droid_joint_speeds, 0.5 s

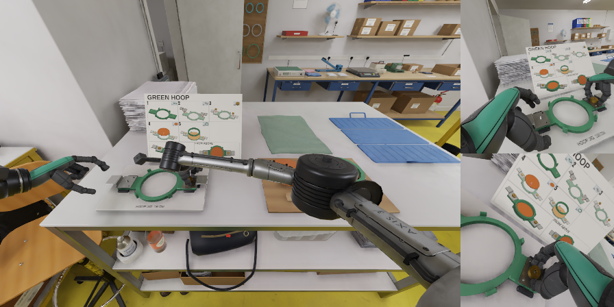R joints 74 -5 -89 70 36 -80 82, 506 152 45, 0 0 -100, 100 -4 0, 22, tips 9 27 124, 24 64 125, 7 65 125, -10 43 56, -22 42 51. L joints 70 101 -91 102 157 -28 -42, 437 412 122, 22 -57 -79, -97 0 -26, 66, tips 15 -6 124, 24 -87 125, 6 -87 126, -10 -41 66, -21 -39 60. Torso joints 424. Base. Head 0 38. Camera 89 0 496, 78 0 -62, 0 -100 0

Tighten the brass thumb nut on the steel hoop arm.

[0.00, 0.02, 0.00, 0.02, 0.01, 0.04, -0.06, 0.52, 0.009, -0.024, 0.001, -0.001, 0.034, 0.000, -0.001, 0.023, 0.001, 0.000, -0.003, 0.011, 0.000, -0.004, 0.007, 0.00, 0.00, 0.00, 0.00, 0.00, 0.00, 0.00, 0.31, 0.000, 0.000, 0.000, 0.000, 0.000, 0.000, 0.000, 0.000, 0.000, 0.000, 0.000, 0.000, 0.000, 0.000, 0.000, 0.000, 0.000, 0.000, 0.000, 0.00, 0.00]
